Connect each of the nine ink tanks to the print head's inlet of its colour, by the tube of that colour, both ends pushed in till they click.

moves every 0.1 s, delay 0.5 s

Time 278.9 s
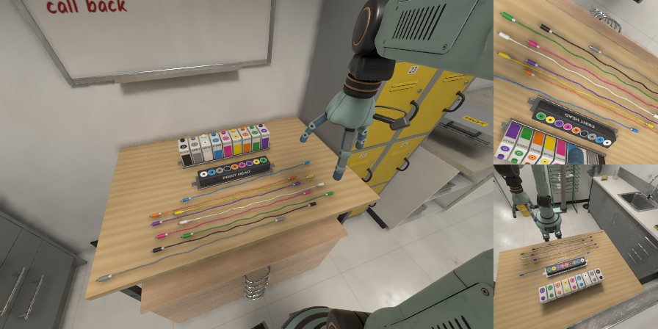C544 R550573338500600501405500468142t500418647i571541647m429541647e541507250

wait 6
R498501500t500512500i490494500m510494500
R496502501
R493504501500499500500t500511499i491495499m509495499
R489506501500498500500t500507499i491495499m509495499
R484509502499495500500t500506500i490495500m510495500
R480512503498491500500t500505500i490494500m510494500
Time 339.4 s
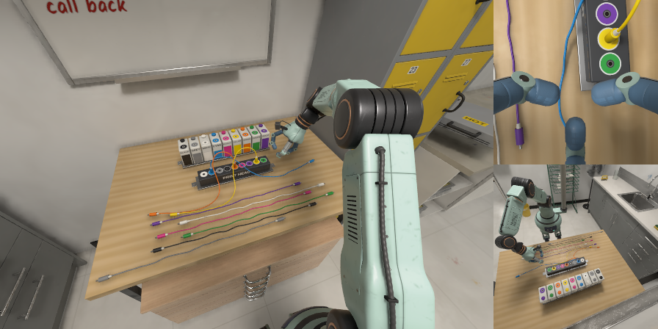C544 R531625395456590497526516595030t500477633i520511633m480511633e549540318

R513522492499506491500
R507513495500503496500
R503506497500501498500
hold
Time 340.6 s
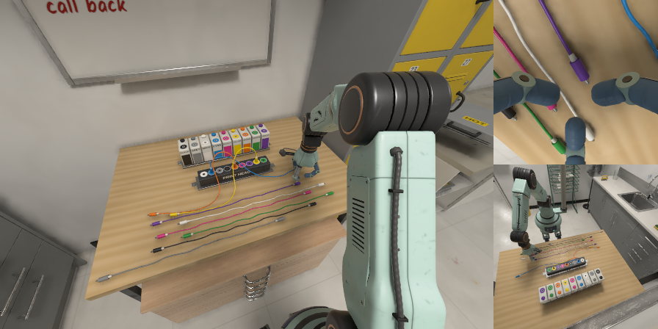C544 R552644381500600500564500577030t500477633i520511633m480511633e545531310

R499511499t500501500i499500500m501500500
R500508499t500503498i496498498m504498498
R500506500t500504500i496498500m504498500
R500504500t500504500
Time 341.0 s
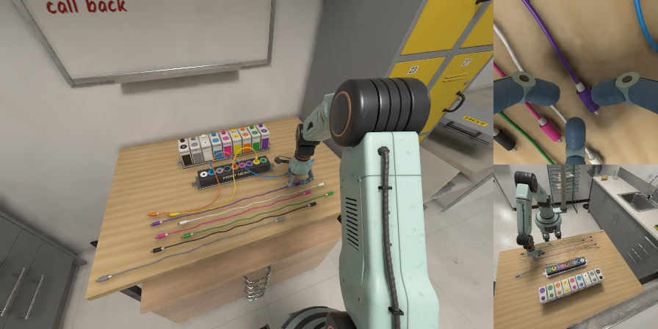C544 R548655379500600500566500575030t500477633i520511633m480511633e544534313

R500502500t500503501i497498501m503498501
R500501500t500504500i496498500m504498500
Rt500504500i496498500m504498500
Rt500504500i500500501m502499500
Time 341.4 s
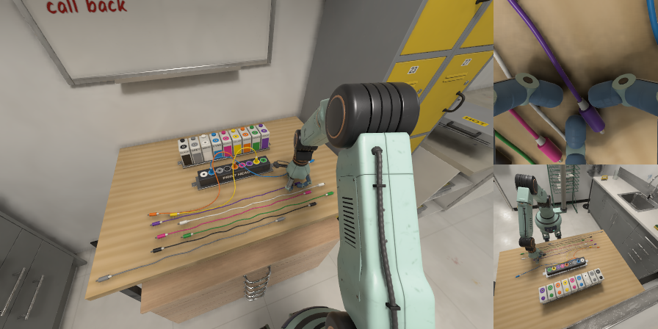C544 R547659379500600500566500575023t500480632i517510632m483510632e543537316

Rt500504500i501501500m499501500
Rt500505500i501501500m499501500
Rt500505500
Rt500505500
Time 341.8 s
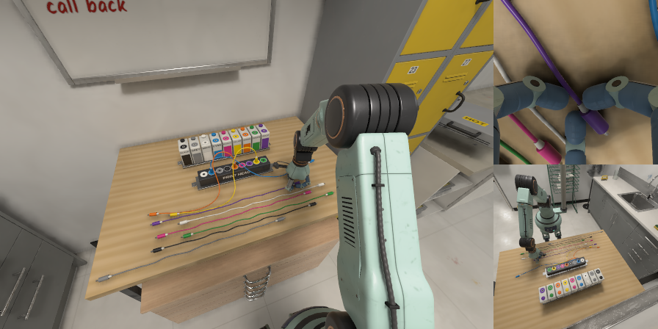C544 R547660379500600500566500575013t500486633i513507632m487507633e544538316

Rt500505500
Rt500505500
Rt500505500
Rt500501499i499499499m501499499
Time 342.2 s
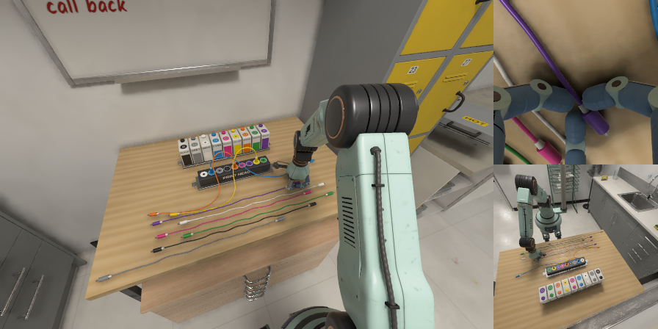C544 R547660379500600500566500575010t500491633i513508632m487507632e544538316

Rt500502498i496497498m505497498
Rt500504497i493495496m508496496
R500501500t500505496i492495495m508496495
Rt500504497i494496496m505498497
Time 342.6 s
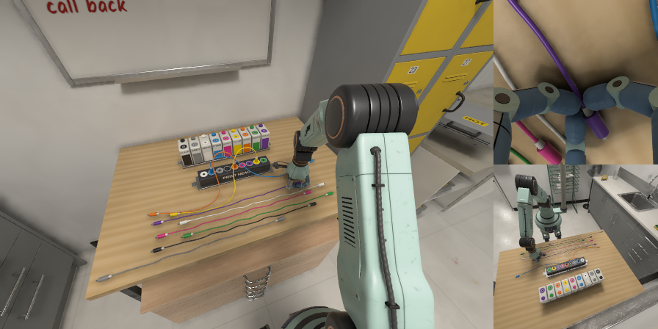C544 R547660379500600500566500575007t500496633i513508633m487507633e544537316

Rt500503498i496496497m503499498
Rt500502499i497497498m502499499
Ri497497499m501500500
Ri496497498m503499499
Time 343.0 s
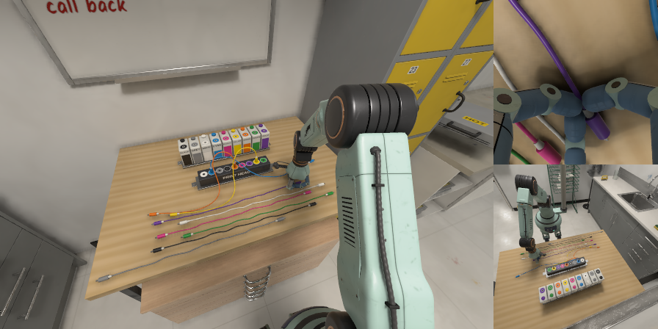C544 R547660379500600500566500575002t500497632i511508632m490505631e544538316

R499495501500500501500t500503498
R496488502500501501500i496496497
R492476503499504504500t500502499i497497498m502499499
R486464505499507508500
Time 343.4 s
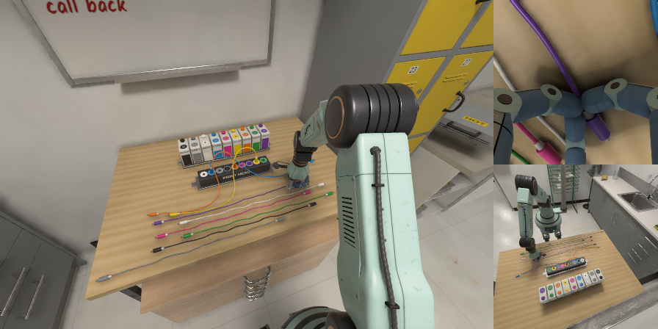C544 R547660379500600500566500575002t500498632i511508632m490505631e543538316

R478455509498510512500
R471453512496511516500
R464456516495510520500t500503498i496497497m503499498
R458461518494508522500i495496497
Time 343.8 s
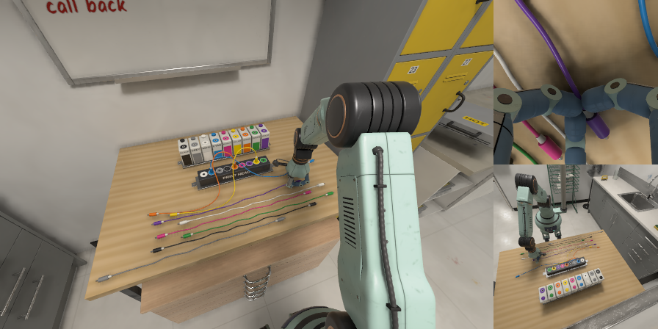C544 R546656380499600500567501574002t500497632i511508632m490505631e543536315

R453467521493505524500t500504497m504498497
R450474523493502525500t500505497i494495496m505498497
R448483525492500526500i493495495m506497496
R447491525492497526500
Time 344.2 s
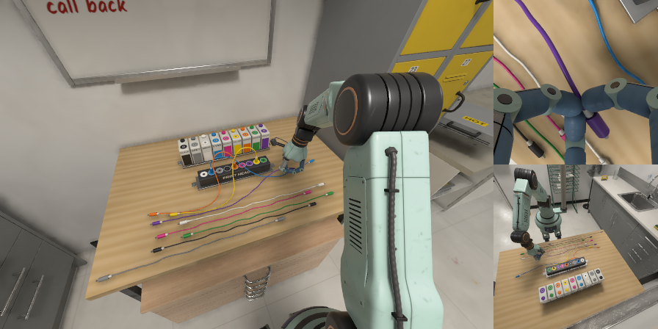C544 R535637384479598497575518563002t500497632i511508632m490505632e544532311

R452505522492495525500
R461519517492495524500t500505496
R474529510492497519500
R486533503494498513500
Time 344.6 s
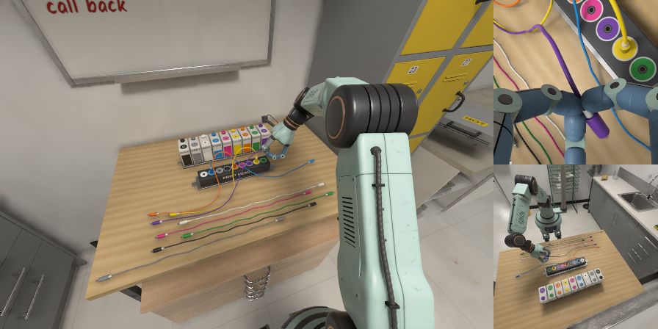C544 R513623393446584490567550555002t500498632i511508632m490505631e544538316

R494527499497499508500
R498516499t500504498i495495497m504498498
R500508499t500502498i497497498m502499499
hold
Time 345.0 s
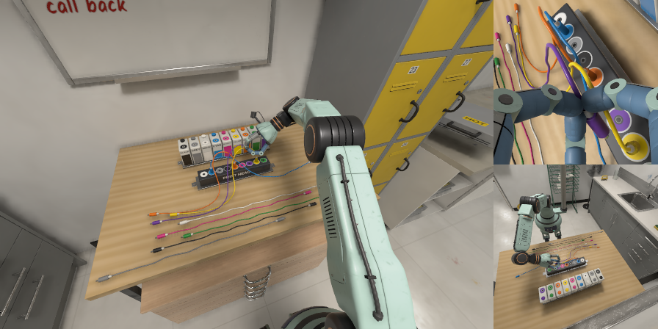C544 R493626400422558476541576551001t500498632i511508632m491505631e542560331

Rt500502498
hold
hold
hold
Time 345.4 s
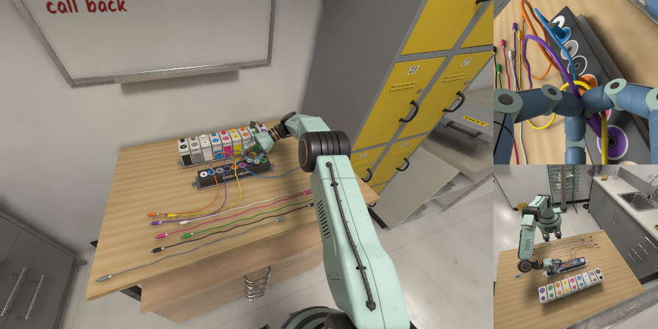C544 R491635401418550473533581548002t500498632i511508632m491505631e542573336

hold
hold
hold
hold
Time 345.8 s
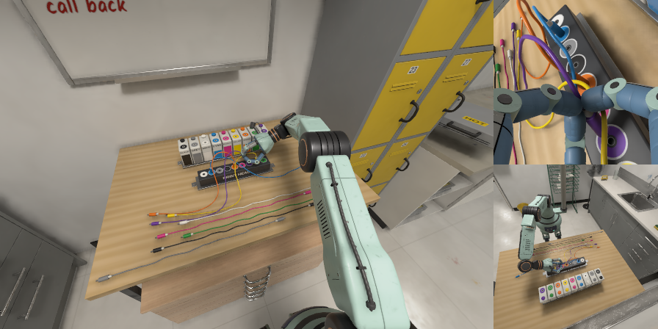C544 R491635400418550473533581548002t500497632i511507632m490505631e542573336

hold
hold
R501500501
R502499501
